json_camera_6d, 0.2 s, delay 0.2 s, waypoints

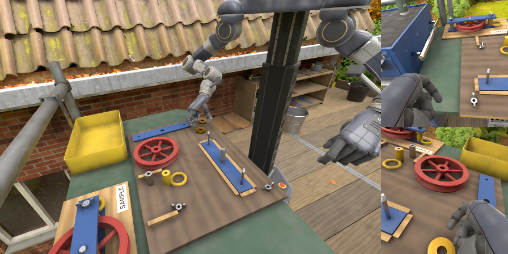R 48 -9 805, 22 97 14, -92 25 -29, 35, tips 16 12 113, 16 81 113, 6 44 74, -10 40 66, -21 39 59. L 337 68 454, -26 63 73, 68 -42 61, 34, tips 15 -13 113, 15 -81 114, 6 -44 74, -10 -40 66, -21 -39 60. Base. Camera 1266, -5 -85 -52
{"right": {"position": [0.048, -0.009, 0.805], "rotation": [0.318, 0.066, -0.946, -0.923, 0.249, -0.294], "gripper": 0.035, "thumb": [0.016, 0.012, 0.113], "index": [0.016, 0.081, 0.113], "middle": [0.006, 0.044, 0.074], "ring": [-0.010, 0.040, 0.066], "little": [-0.021, 0.039, 0.059]}, "left": {"position": [0.337, 0.068, 0.454], "rotation": [-0.689, -0.653, 0.314, 0.675, -0.421, 0.606], "gripper": 0.034, "thumb": [0.015, -0.013, 0.113], "index": [0.015, -0.081, 0.114], "middle": [0.006, -0.044, 0.074], "ring": [-0.010, -0.040, 0.066], "little": [-0.021, -0.039, 0.060]}, "base": [0.000, 0.000, 0.000]}

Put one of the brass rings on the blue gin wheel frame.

{"right": {"position": [0.048, 0.001, 0.812], "rotation": [0.318, 0.067, -0.946, -0.923, 0.248, -0.293], "gripper": 0.035, "thumb": [0.015, 0.012, 0.111], "index": [0.016, 0.082, 0.112], "middle": [0.006, 0.044, 0.074], "ring": [-0.010, 0.040, 0.066], "little": [-0.021, 0.039, 0.059]}, "left": {"position": [0.337, 0.069, 0.454], "rotation": [-0.690, -0.652, 0.314, 0.675, -0.422, 0.606], "gripper": 0.036, "thumb": [0.015, -0.013, 0.113], "index": [0.016, -0.081, 0.114], "middle": [0.006, -0.044, 0.074], "ring": [-0.010, -0.040, 0.065], "little": [-0.021, -0.039, 0.060]}, "base": [0.000, 0.000, 0.000]}
